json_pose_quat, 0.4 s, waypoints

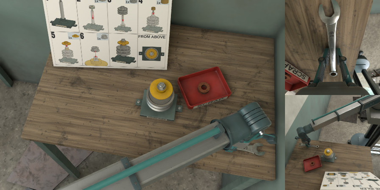R 785 532 17, 0 -1 -100, 0 -100 1, 19. Base. Camera 548 203 1008, -7 42 -91, 99 17 0
{"arm": {"position": [0.785, 0.532, 0.017], "rotation": [0.003, 1.000, -0.001, -0.002], "gripper": 0.019}, "base": [0.000, 0.000, 0.000]}

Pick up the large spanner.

{"arm": {"position": [0.783, 0.531, 0.033], "rotation": [0.003, 1.000, 0.000, -0.002], "gripper": 0.010}}
